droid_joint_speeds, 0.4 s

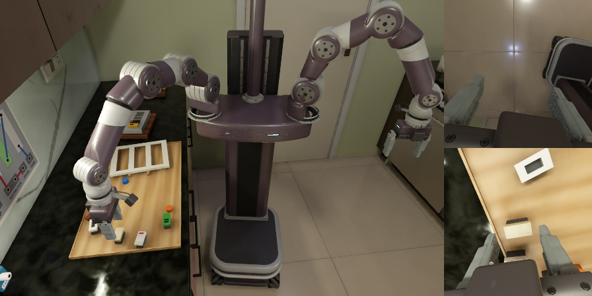R joints 28 48 20 66 0 47 58, 499 -422 75, -1 0 -100, -100 -8 1, 59. L joints 70 13 33 99 0 35 -70, 181 526 137, 0 0 -100, 0 -100 0, 94. Torso joints 761. Base. Camera 1007 -50 770, -79 -6 -61, -6 100 -2

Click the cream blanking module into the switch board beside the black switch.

[0.01, 0.12, 0.04, -0.05, 0.02, -0.13, 0.00, 0.37, 0.00, 0.00, 0.00, 0.00, 0.00, 0.00, 0.00, 0.00, 0.000, 0.000, 0.000, 0.000]
